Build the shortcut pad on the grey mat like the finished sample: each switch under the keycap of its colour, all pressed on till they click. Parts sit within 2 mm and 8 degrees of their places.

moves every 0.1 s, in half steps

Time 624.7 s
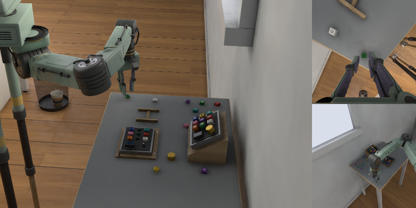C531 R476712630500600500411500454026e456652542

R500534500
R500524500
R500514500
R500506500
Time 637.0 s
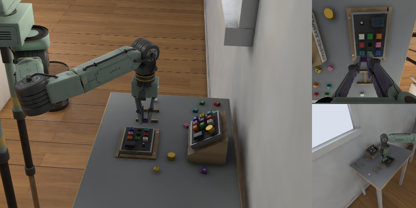C531 R494704566501600500401501510015e417656519

R469510457
R485508479
R496506493
R500504500500498500500
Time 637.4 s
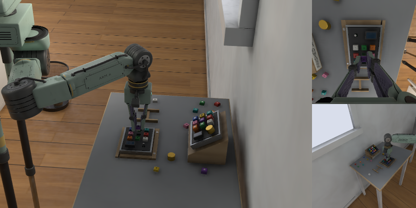C531 R489706560500600500400500508015e411658517

hold
R500500500500500500500
hold
hold
R500516500
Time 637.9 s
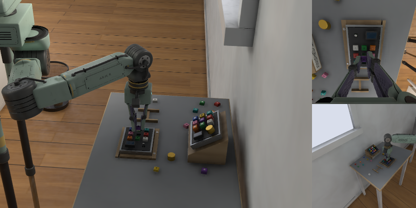C531 R489706560500600500400500508015e411658517

R500530500
R500530500
R499516499
hold
